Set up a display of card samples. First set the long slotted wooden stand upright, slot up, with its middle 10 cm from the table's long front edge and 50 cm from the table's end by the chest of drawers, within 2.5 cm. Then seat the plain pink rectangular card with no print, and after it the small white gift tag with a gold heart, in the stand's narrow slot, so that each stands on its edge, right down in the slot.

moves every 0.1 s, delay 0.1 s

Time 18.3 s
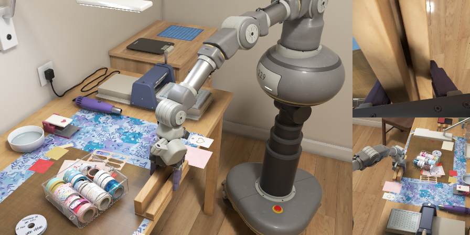C533 R494688446492598481592500461062e550591511

R500489500
R500483500
R500482500
R500485500
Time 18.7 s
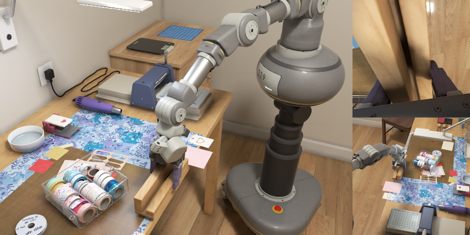C533 R494685446492598481592500461062e550588512

hold
R500495500
hold
hold
R491498506500495500500
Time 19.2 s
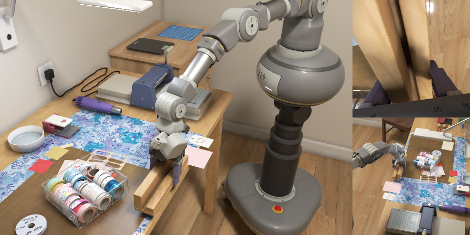C533 R494683446492598481592500461062e550585512

R481497513500489500500
R471497524500483500500
R467497532499481500500
R476498540499485500500
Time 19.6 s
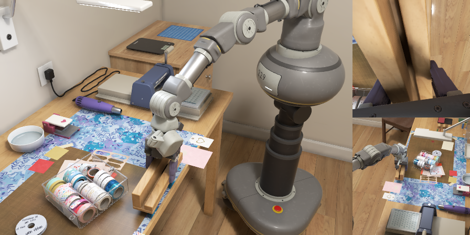C533 R490682449494598481595500470062e548588514

R487498545
R499498552500498500500
R509497560500502500500
R516498568500505500500
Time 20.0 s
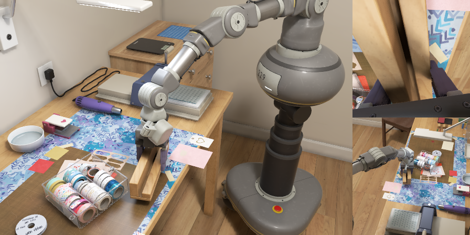C533 R484683462496598479598500482062e541584523

R521499572500510500500
R524500571501515499500
R523501564501517499500
R520504552501515499500
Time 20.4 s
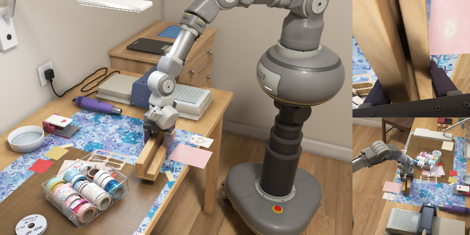C533 R488683483494598479597501474062e536565534

R513510535
R507515519
R503515508
R502511503
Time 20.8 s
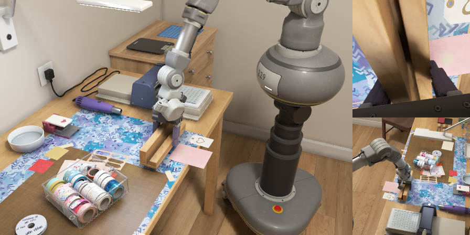C533 R493685496492598481592500462062e536559539

R501506501
hold
hold
hold
